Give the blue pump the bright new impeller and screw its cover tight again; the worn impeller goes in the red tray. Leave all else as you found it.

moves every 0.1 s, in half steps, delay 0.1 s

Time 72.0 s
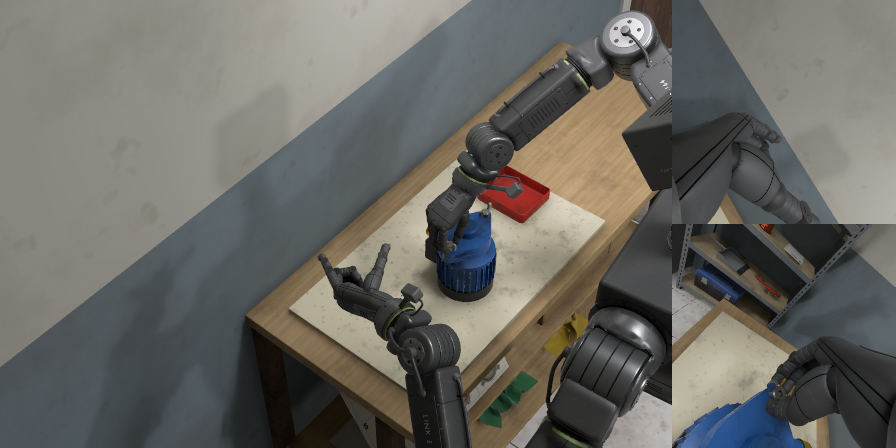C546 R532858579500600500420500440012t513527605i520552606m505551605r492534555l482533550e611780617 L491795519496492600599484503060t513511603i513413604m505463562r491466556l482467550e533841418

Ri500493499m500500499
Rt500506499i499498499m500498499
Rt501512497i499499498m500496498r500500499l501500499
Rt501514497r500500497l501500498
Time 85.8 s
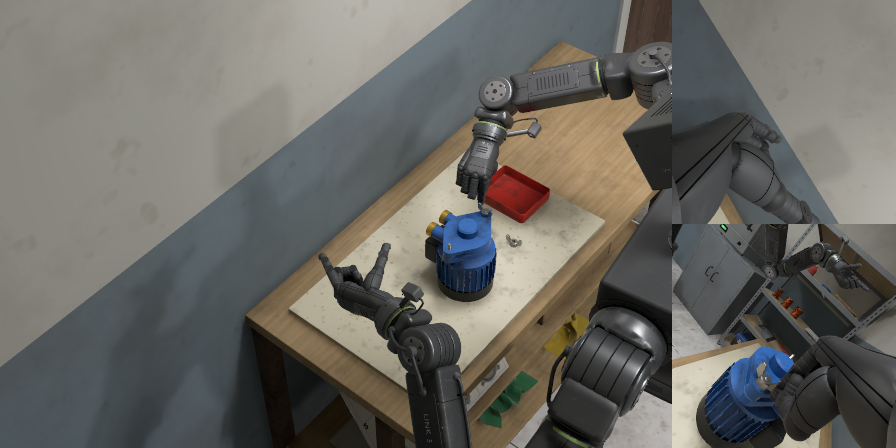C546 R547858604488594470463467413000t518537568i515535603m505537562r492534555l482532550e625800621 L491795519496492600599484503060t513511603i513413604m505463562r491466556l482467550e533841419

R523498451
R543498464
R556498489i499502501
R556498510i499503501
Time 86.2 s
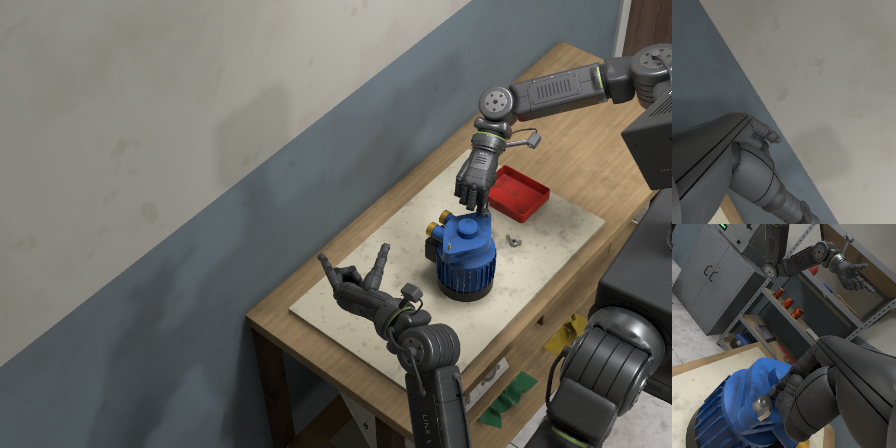C546 R547858597488595470463468413000t517537568i515537604m505537562r492534555l482532550e628801621 L491795519496492600599484503060t513511603i513413604m505463562r491466556l482467550e533841418

R544498532i499503501
R527500546
R500500547
R476498542
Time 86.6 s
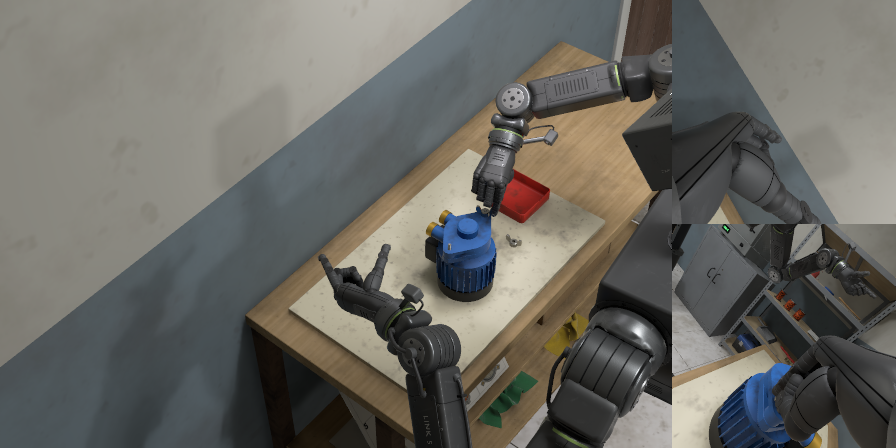C546 R555858600487595470463467413000t518537568i514544606m505537562r492534555l482532550e635801622 L491795518496492600599485503060t513511603i513413604m505463562r491466556l482467550e533841418

R455498523e448500497
R446498504i500496499
R448498480i500497499
R460498461i500499500
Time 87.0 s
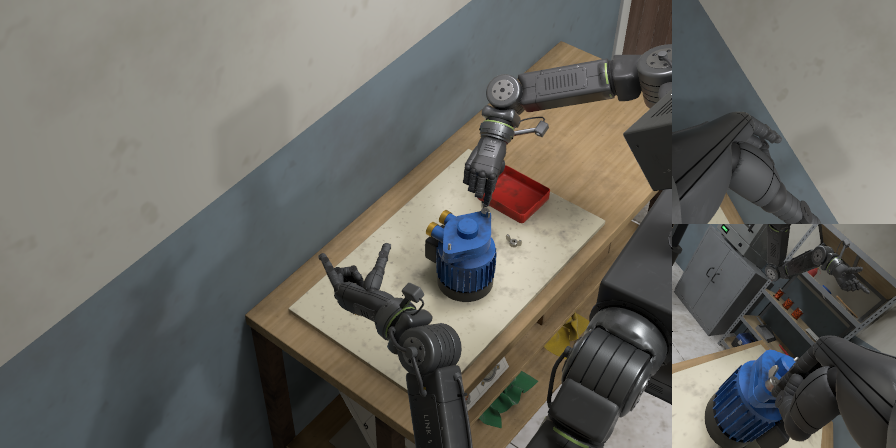C546 R550858605488594470463467413000t518537568i514540605m505537562r492534555l482532550e628801621 L491795519496492600599485503060t513511603i513413604m505463562r491466556l482467550e533841419

R486498450
R510496449
R535498461
R550498477
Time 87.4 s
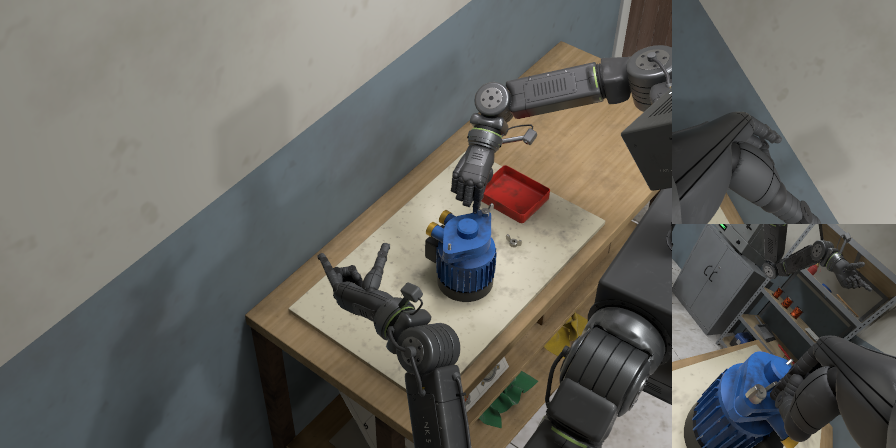C546 R545858599488595470463468413000t517537568i515537603m505537562r492534555l482532550e626801621 L491795519496492600599484503060t513511603i513413604m505463562r491466556l482467550e533841418

R557498502i499502501
R553498521i499502501e538492503
R534498539i499502500
R513498548i500499500
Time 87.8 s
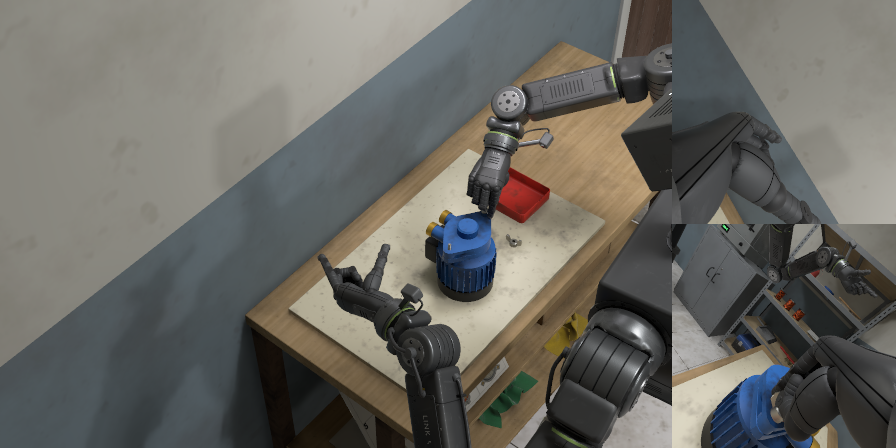C546 R553857597487595470463468413000t518537568i514542605m505537562r492534555l482532550e634801622 L491795518496492600599484503060t513511603i513413604m505463562r491466556l482467550e533841418

R485500545
R462500533
R449498510i500497499
R444498490i500497499
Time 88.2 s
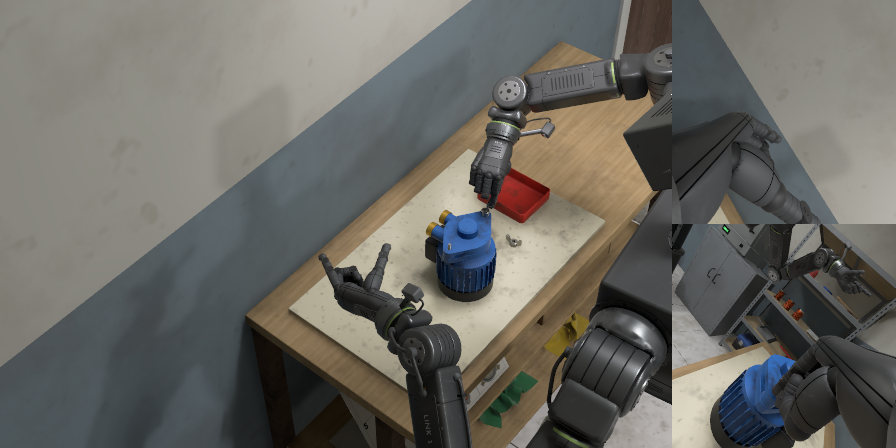C546 R553857604488594470463467413000t518537568i514543605m505537562r492534555l482532550e632801622 L491795519496492600599485503060t513511603i513413604m505463562r491466556l482467550e533841418

R456498468i500499500
R473498454e482496498
R501498449e507492502
R525498454
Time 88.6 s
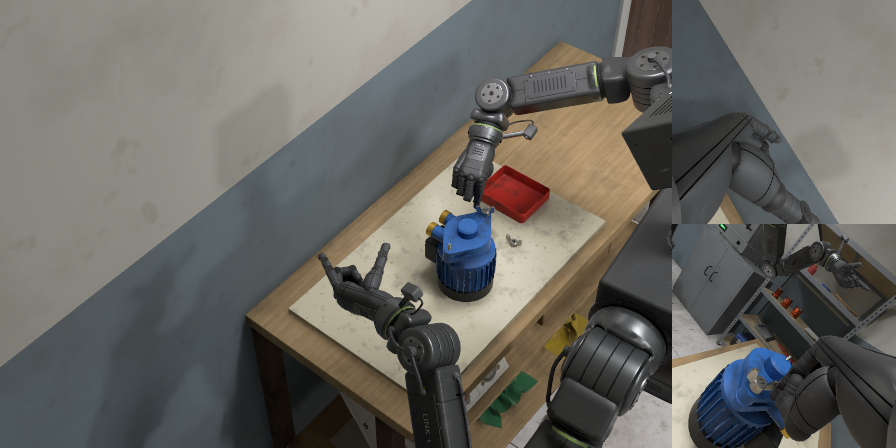C546 R545858602488595470463467413000t518537568i515536603m505537562r492534555l482532550e625802621 L491795519496492600599484503060t513511603i513413604m505463562r491466556l482467550e533841419

R548498472
R557498490
R555498514i499503501
R543498534
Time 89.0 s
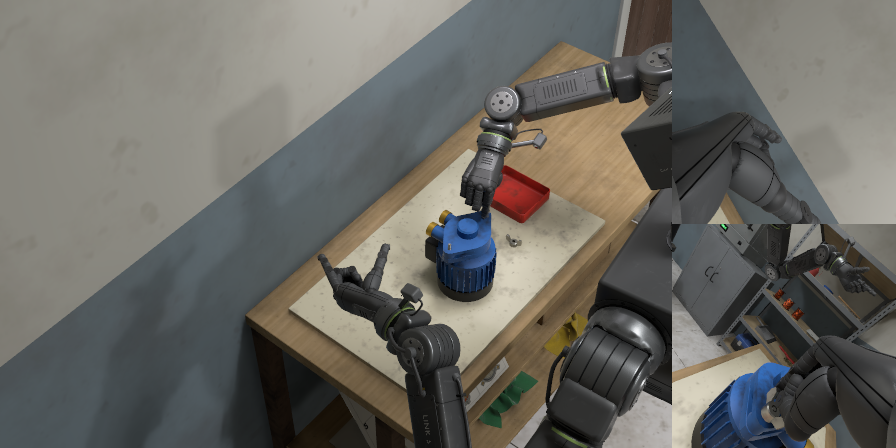C546 R550857596488595470463468413000t518537568i515540604m505537562r492534555l482532550e631800622 L491795519496492600599484503060t513511603i513413604m505463562r491466556l482467550e533841418

R521498546
R496498548
R471498539
R453498523i500496499e442502497
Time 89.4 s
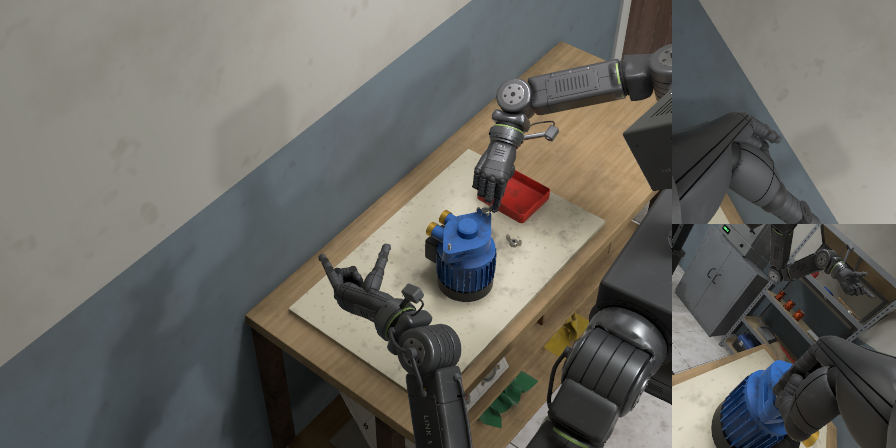C546 R555857602488595470463467413000t518537568i514544606m505537562r492534555l482532550e634800622 L491795518496492600599485503060t513511603i513413604m505463562r491466556l482467550e533841418

R446498498i501496499e444500496
R450498476i500497499e452498496
R467498459
R490498452
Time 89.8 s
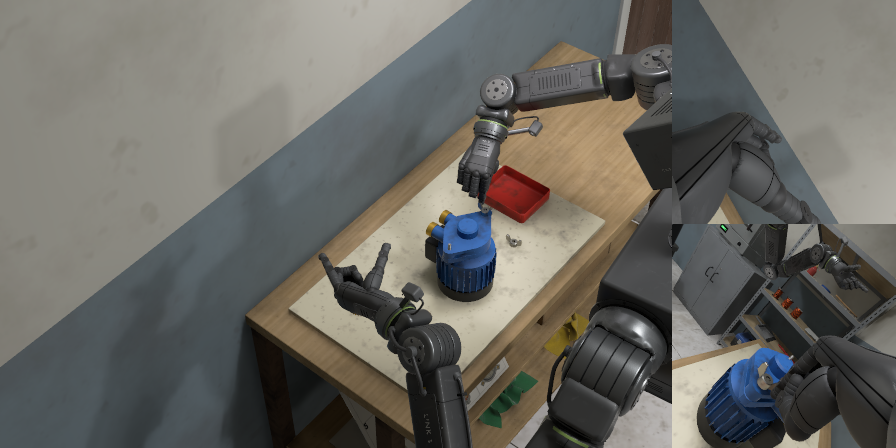C546 R547857604488594470463467413000t518537568i515537604m505537562r492534555l482532550e626801621 L491795519496492600599484503060t513511603i513413604m505463562r491466556l482467550e533841419

R513498458
R526498467
R530498482i499503501
R524498494i500502501
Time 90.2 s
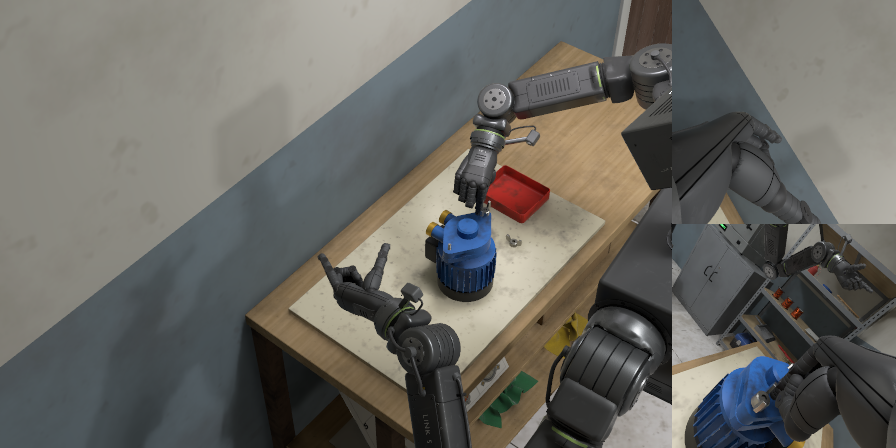C546 R547857598488595470463468413000t517537568i515538604m505537562r492534555l482532550e627800621 L491795519496492600599484503060t513511603i513413604m505463562r491466556l482467550e533841418

R516500502
R507500502
hold
hold
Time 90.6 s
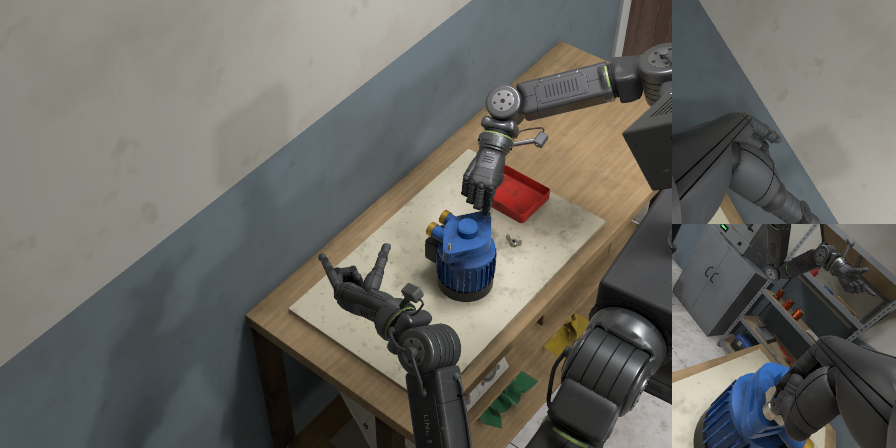C546 R550857597488595470463467413000t518537568i515540605m505537562r492534555l482532550e630800621 L491795519496492600599485503060t513511603i513413604m505463562r491466556l482467550e533841418

hold
R501478499
R503462500506500497500
R501462504533500485500
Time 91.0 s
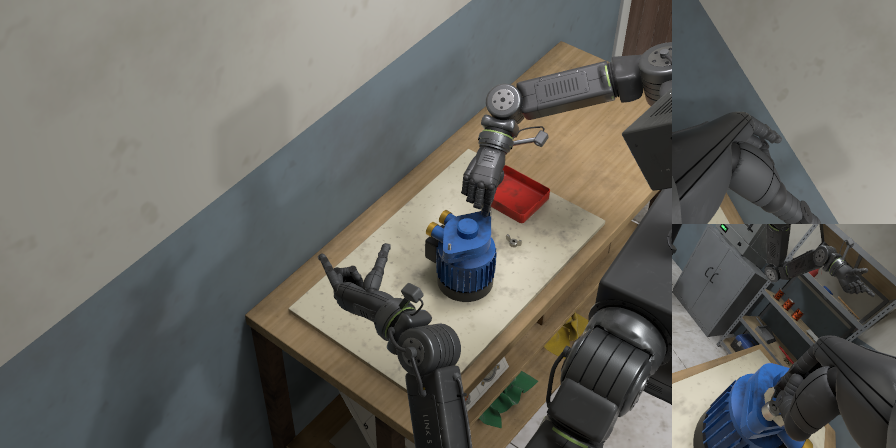C546 R550856597488595470463468413000t518537568i515540605m505537562r492534555l482532550e630800622 L491795519496492600599484503060t513511603i513413604m505463562r491466556l482467550e533841418

R503476509562500475500e479434504
R501488507559500475500e477440499
R500492506e483462499
R501496501514500495500e493482498
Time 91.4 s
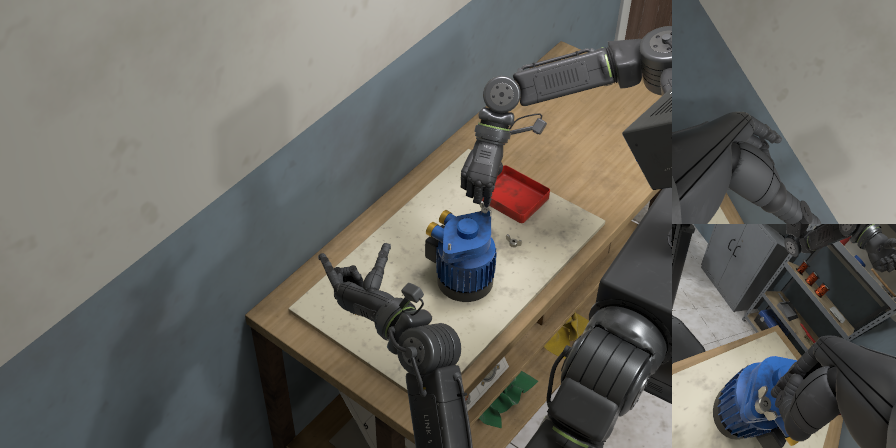C546 R550852599499600497461497408000t518537568i515540605m505537562r492534555l482532550e629792622 L491795519496492600599484503060t513511603i513413604m505463562r491466556l482467550e533841418

hold
hold
hold
hold
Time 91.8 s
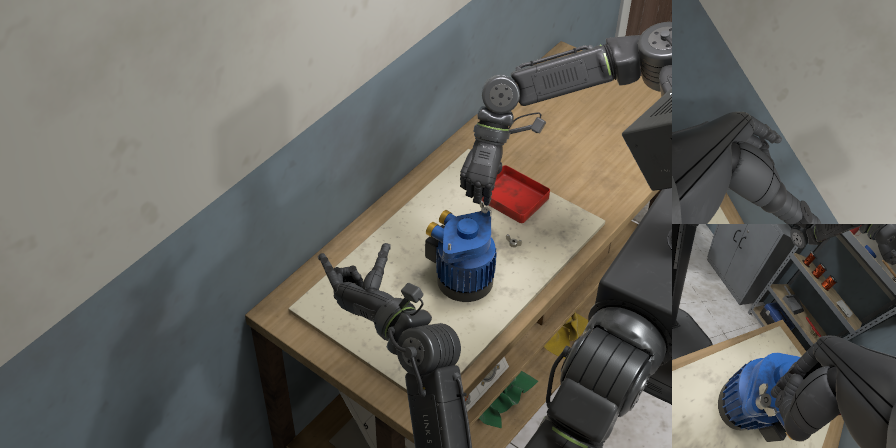C546 R550852600500600500461500408000t518537568i515540605m505537562r492534555l482532550e628790622 L491795519496492600599484503060t513511603i513413604m505463562r491466556l482467550e533841418

Rt500500502i499503501m500500501
Rt499498514i499515503m500501509
Rt497484532i501527504m499512529
Rt496464534i502541500m500537540
Rt496456522i505534498m500549533
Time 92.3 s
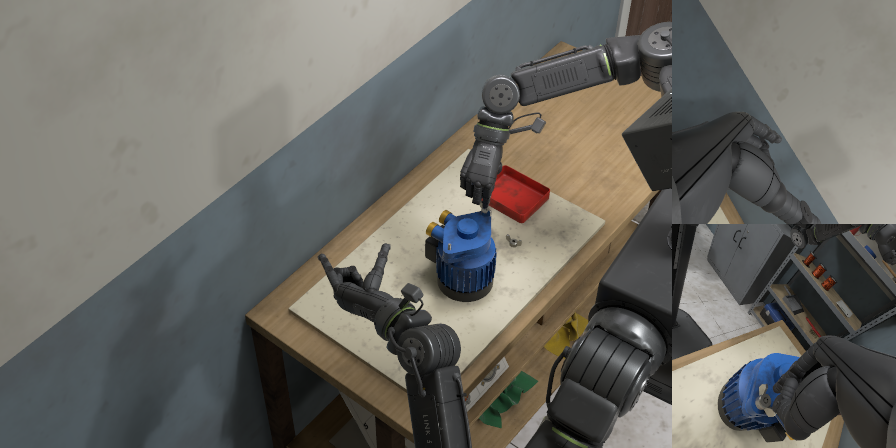C546 R550852600500600500461500408000t517535582i514551607m505537573r492534555l482532550e628790622 L491795519496492600599484503060t513511603i513413604m505463562r491466556l482467550e533841418

Ri505525496m501541516l501501500
Rt499482499m501524502
Rt500492499
hold
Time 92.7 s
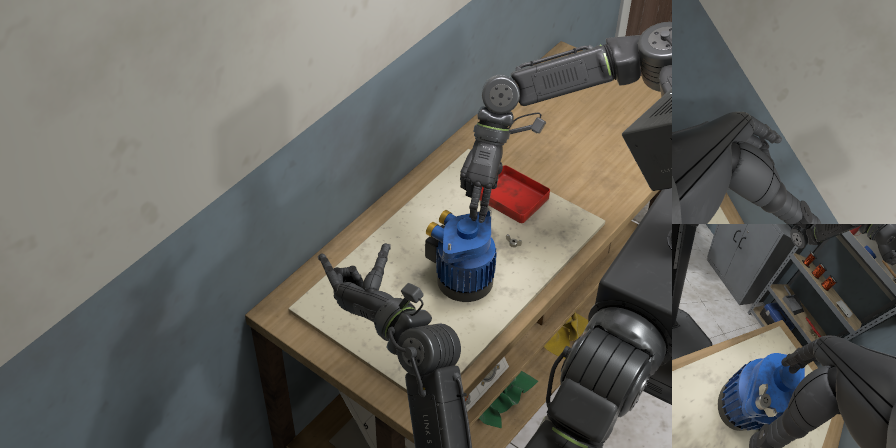C546 R550852600500600500461500408080t513493604i519586605m505586606r492534555l482533550e628790622 L491795519496492600599484503060t513511603i513413604m505463562r491466556l482467550e533841418

hold
hold
R501498499500508500500t500507502i500498501m500498500
R501498499500516500500t500513502i500492501m500492500
R501500499500520500500t500516501i500488500m500488500
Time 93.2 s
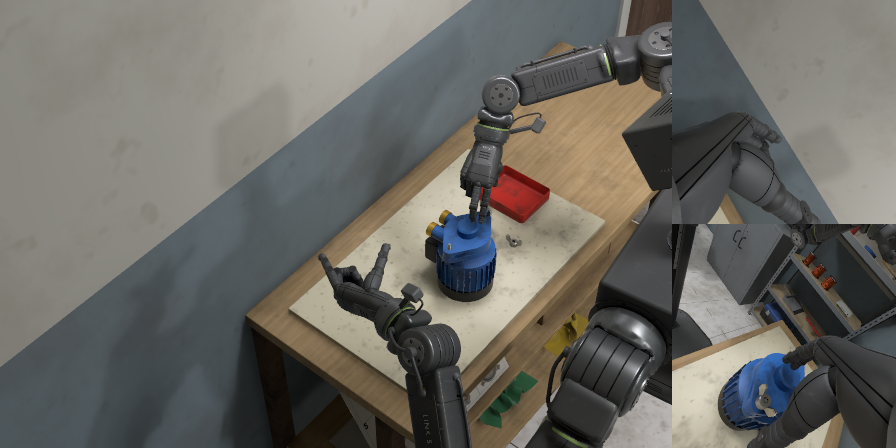C546 R550852600500600500460500408080t513490603i520588605m505589605r492534555l482533550e628790622 L491795519496492600599484503060t513511603i513413604m505463562r491466556l482467550e533841418

R503500500500522500500i500489500m500488500
R503500500500526500500t500509499i500491499m500488500
R503500500500528500500t500510500i500489500m500488500
R501500499500534500500t500514500i500488500m500488500
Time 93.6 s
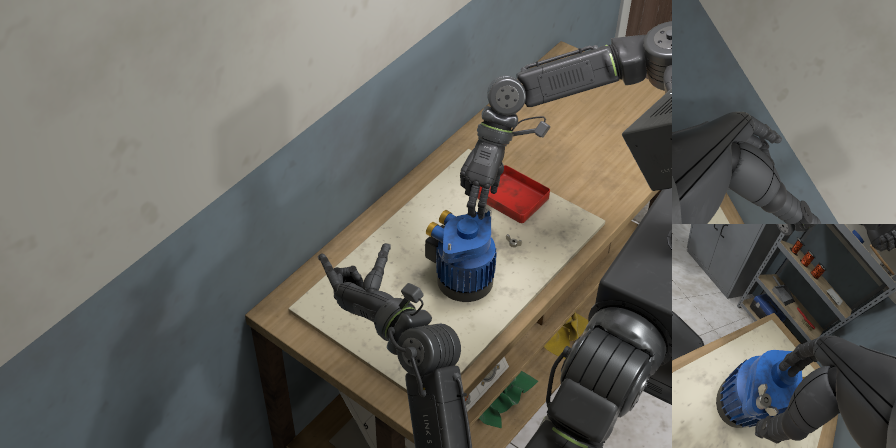C546 R550852600500600500449500414056t513506604i520574605m505576605r492534555l482533550e631790622 L491795519496492600599484503060t513511603i513413604m505463562r491466556l482467550e533841418

R501500499500538500500t500513500i500488500m500488500
R501500499501542501500t500511500i500488500m500488500
R501500499501542501500t500502499i500498499m500498499
R501500499500538500500t501516495i499491498m500492497r500500499l500500499
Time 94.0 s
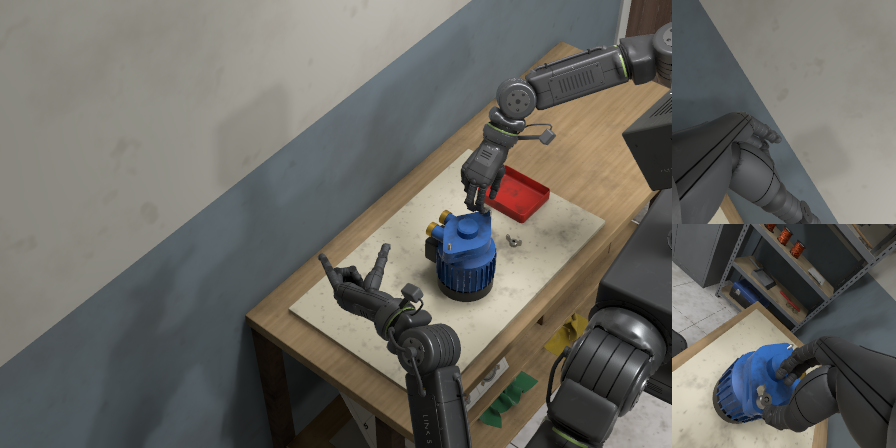C546 R550852600501600500432500426027t513521605i520560605m505561605r492534555l482533550e635789622 L491795519496492600599484503060t513511603i513413604m505463562r491466556l482467550e533841418

R501500499500532500500t500502500i500497500m500496500r499500500l500499500
R501500499500526500500t501508498i500495499m500495499l500500499e507488499
R501500499500522500500t502519492i499489497m500489496r500500498l500500498
R501498499500520500500t500496501i500501500m500501500r500500501l500500501
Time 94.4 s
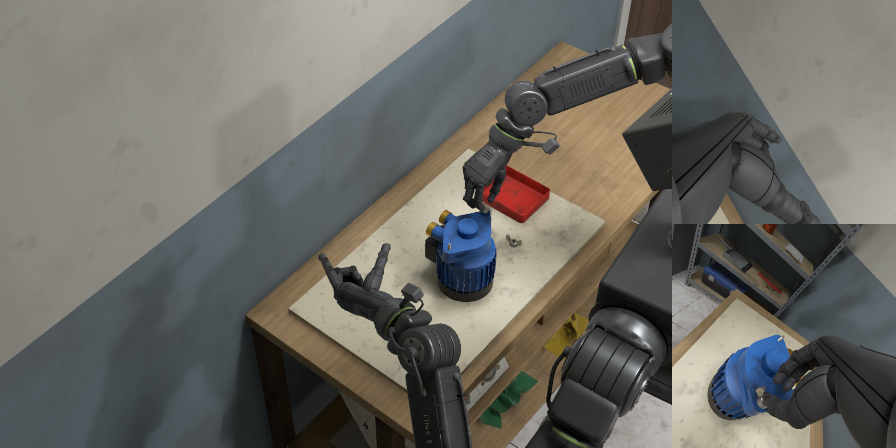C546 R550853600501600500419501441014t513528603i519554605m505555604r491534555l482533550e638788622 L491795519496492600599485503060t513511603i513413604m505463562r491466556l482467550e533841418

R501502499500518500500t500508498i500496499m500495499r500500499l501500500
R501512499501514501500t498486505i501506502m500505503r500500502l500500501
R501526499r500500501
R501532499t499490503
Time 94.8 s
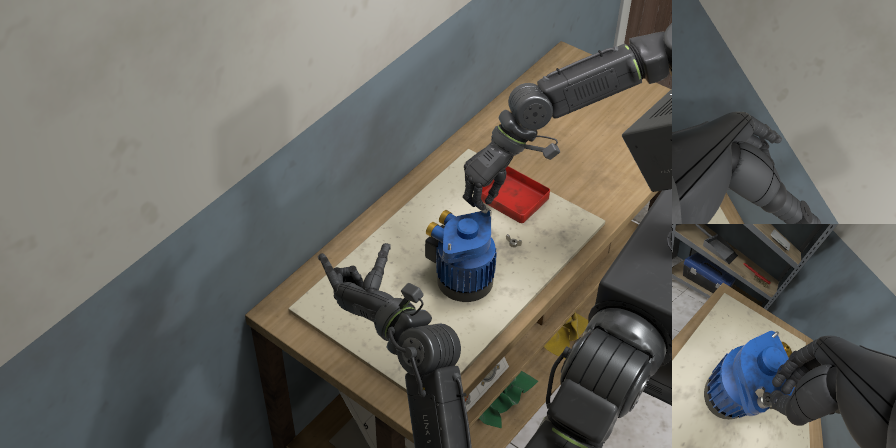C546 R550853600501600500413501450003t513534602i519550604m505551603r491534555l482533549e639786622 L491795519496492600599485503060t513511603i513413604m505463562r491466556l482467550e533841419

R501530499500500500500
R501518499
hold
R503502497
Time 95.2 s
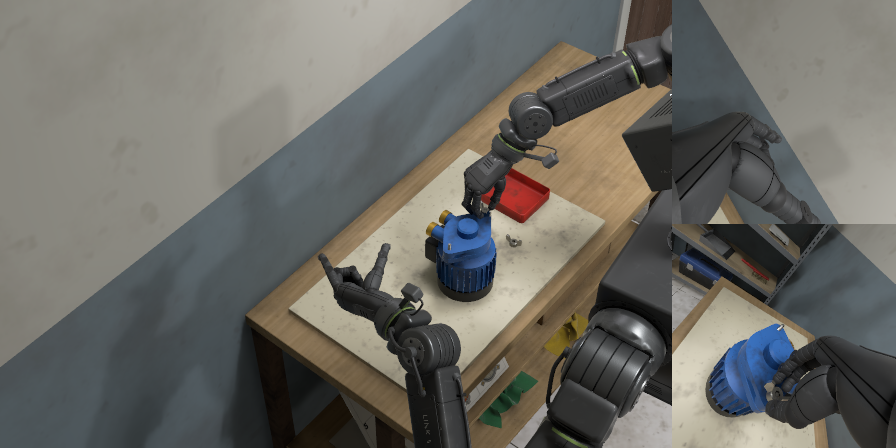C546 R550858600500600500413500451017t512524605i520554605m505554605r491534556l482533550e638788622 L491795519496492600599484503060t513511603i513413604m505463562r491466556l482467550e533841419

hold
hold
hold
Rt500506500i500496501m500496501
hold
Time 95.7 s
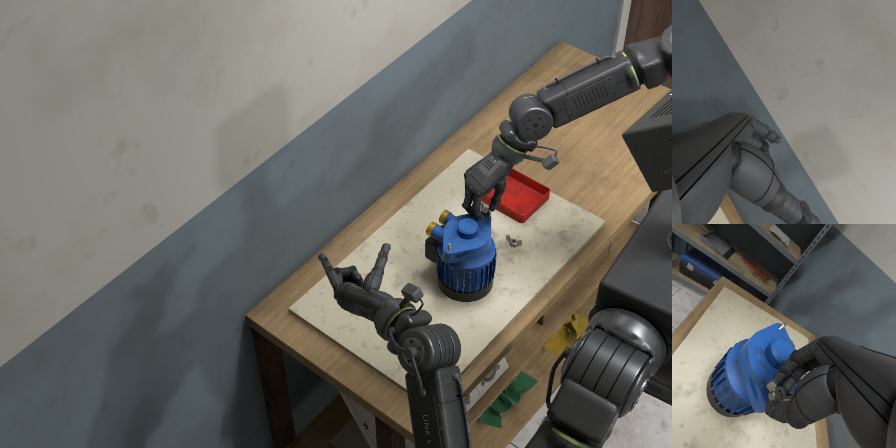C546 R550858600500600500413500451017t512524605i520554605m505554605r491534556l482533550e638788622 L491795519496492600599484503060t513511603i513413604m505463562r491466556l482467550e533841419

Rt500506500i500495500m500495500
R501498499t500500499i500493499m500494499
Ri500493499m500499499
Rt501508498i500497499m500498499
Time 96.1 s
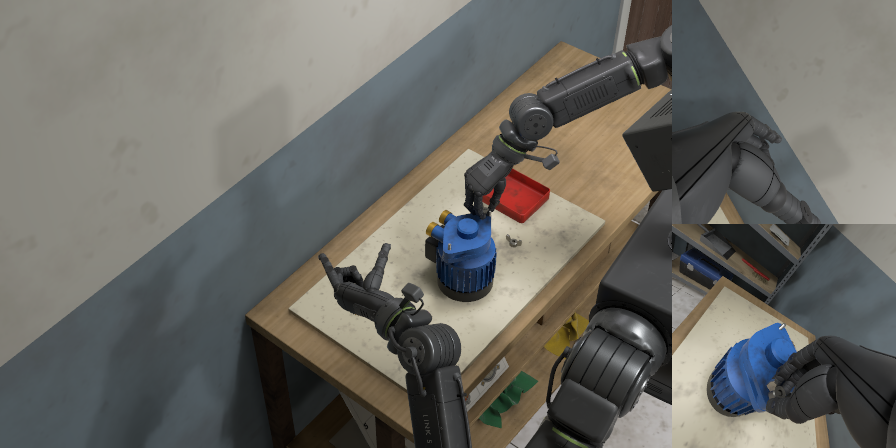C546 R550858600500600500413500451011t512527605i520550606m505550606r491534556l482533550e638788622 L491795519496492600599485503060t513511603i513413604m505463562r491466556l482467550e533841419

Rt502514496m500497498r500500498l501500499
Ri499499499l501500498
Rt501512497i499497499m500496498r500500497
Rm500495498l501500498
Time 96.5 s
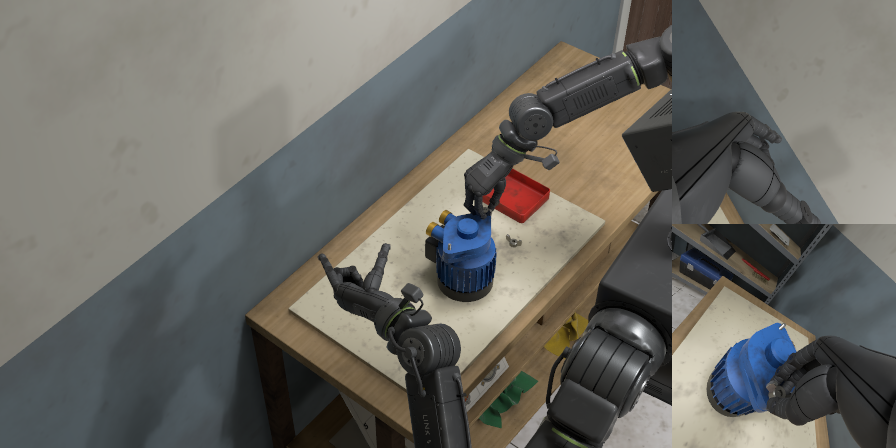C546 R550858600500600500413500451009t513528604i520549606m505550605r492534554l482533549e638788622 L491795519496492600599484503060t513511603i513413604m505463562r491466556l482467550e533841419

Rt501510498r500500498l501500498
Rt501510497r500500498
hold
Rr500500498l500500498
